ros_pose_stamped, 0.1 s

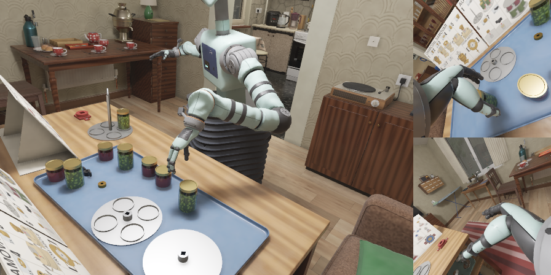R 273 -445 224, 72 63 -29, 63 -77 -11, 81, tips 13 -10 103, 18 89 104, 3 90 105. L 405 554 128, 0 0 -100, -76 -66 0, 70, tips 13 2 105, 18 -81 106, 3 -80 105. Base. Camera 617 1276 607, -34 -82 -45, -94 34 8
right_pose: {position: {x: 0.2733, y: -0.4448, z: 0.2235}, orientation: {x: -0.768, y: -0.239, z: -0.544, w: 0.240}}
right_gripper: {position: 0.0806}
right_thumb: {thumb_x: 0.0126, thumb_y: -0.0103, thumb_z: 0.1033}
right_index: {index_x: 0.0178, index_y: 0.0890, index_z: 0.1043}
right_middle: {middle_x: 0.0034, middle_y: 0.0896, middle_z: 0.1053}
left_pose: {position: {x: 0.4054, y: 0.5538, z: 0.1278}, orientation: {x: 0.910, y: -0.415, z: 0.002, w: 0.001}}
left_gripper: {position: 0.0704}
left_thumb: {thumb_x: 0.0126, thumb_y: 0.0024, thumb_z: 0.1045}
left_index: {index_x: 0.0179, index_y: -0.0808, index_z: 0.1055}
left_middle: {middle_x: 0.0034, middle_y: -0.0805, middle_z: 0.1053}
base: {forward: 0.0000, left: 0.0000, turn_left: 0.000}

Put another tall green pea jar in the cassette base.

right_pose: {position: {x: 0.2733, y: -0.4447, z: 0.2236}, orientation: {x: -0.768, y: -0.239, z: -0.544, w: 0.240}}
left_pose: {position: {x: 0.4046, y: 0.5588, z: 0.1274}, orientation: {x: 0.912, y: -0.411, z: 0.002, w: 0.001}}
left_gripper: {position: 0.0705}
left_thumb: {thumb_x: 0.0126, thumb_y: 0.0023, thumb_z: 0.1046}
left_index: {index_x: 0.0178, index_y: -0.0810, index_z: 0.1054}
left_middle: {middle_x: 0.0034, middle_y: -0.0812, middle_z: 0.1052}
base: {forward: 0.0000, left: -0.0002, turn_left: -0.001}
